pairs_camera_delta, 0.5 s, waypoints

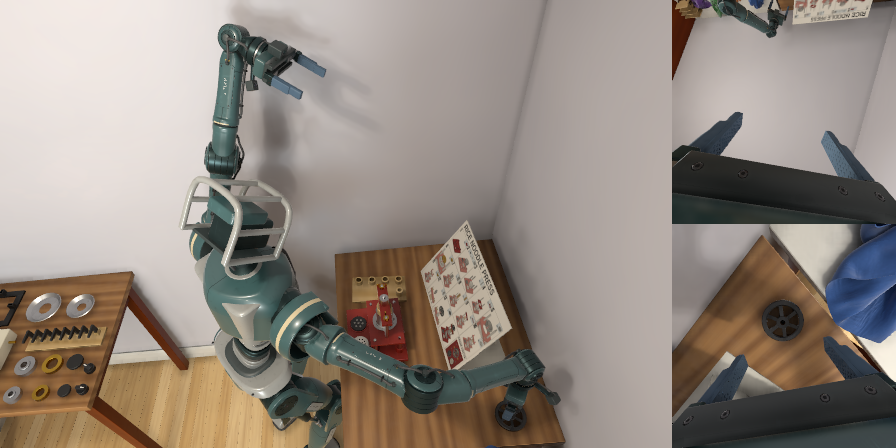R 497 490 1268, 10 67 73, -48 68 -56, 106. L -63 -332 1052, 86 51 -6, 42 -63 65, 110. Base. Camera 2212, -10 -67 -73

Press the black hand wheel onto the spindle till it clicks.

R: position x=+16 y=+39 z=+32 rotation rx=+0.3 ry=-0.1 rz=-1.0 | L: position x=+0 y=+0 z=+0 | base forward=+0 left=+0 turn_left=+0.0
